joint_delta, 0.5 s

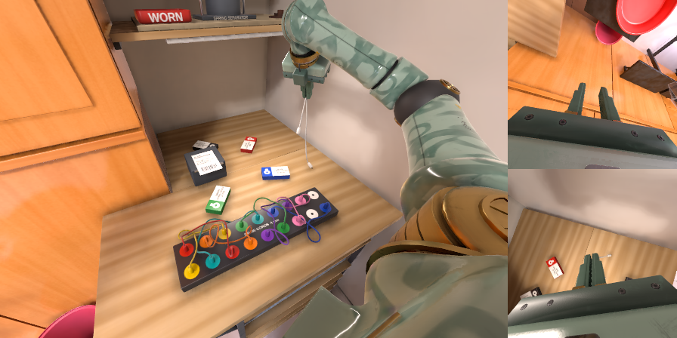R joints 103 72 -67 93 120 -151 -36, 493 -569 284, 13 -50 -86, -96 -26 1, 2. L joints 128 62 -85 123 127 -113 98, 486 267 322, 50 0 -87, -1 100 0, 26. Torso joints 252. Base. Head -42 41. Camera 166 -56 494, 56 -50 -66, -67 -74 0

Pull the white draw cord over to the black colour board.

R500500500500500500500498 B500500500
